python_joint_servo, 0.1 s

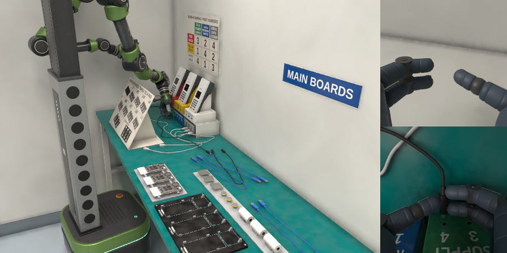R joints -37 20 49 -28 -97 -43, 447 -6 816, 1 0 -100, 10 99 1, 5, tips 0 -12 129, 12 10 131, -12 10 131. L joints 1 -50 143 -1 -32 1, 394 231 1219, 98 3 19, 19 0 -98, 23, tips 0 20 130, 12 -20 130, -12 -19 130. Torso joints 797. Base. Camera -487 -1773 1557, 49 78 -38, 85 -53 0
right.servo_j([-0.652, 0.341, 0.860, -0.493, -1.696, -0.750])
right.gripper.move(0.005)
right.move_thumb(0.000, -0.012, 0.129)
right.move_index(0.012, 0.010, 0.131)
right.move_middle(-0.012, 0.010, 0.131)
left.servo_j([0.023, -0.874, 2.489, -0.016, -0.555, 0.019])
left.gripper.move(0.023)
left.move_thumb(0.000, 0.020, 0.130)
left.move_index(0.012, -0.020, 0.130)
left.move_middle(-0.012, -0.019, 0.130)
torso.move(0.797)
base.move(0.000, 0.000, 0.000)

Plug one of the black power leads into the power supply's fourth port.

right.servo_j([-0.654, 0.340, 0.862, -0.494, -1.696, -0.749])
right.gripper.move(0.000)
right.move_thumb(0.000, -0.009, 0.128)
right.move_index(0.012, 0.008, 0.129)
right.move_middle(-0.012, 0.008, 0.130)
left.servo_j([0.021, -0.874, 2.490, -0.019, -0.556, 0.023])
left.move_thumb(0.000, 0.020, 0.129)
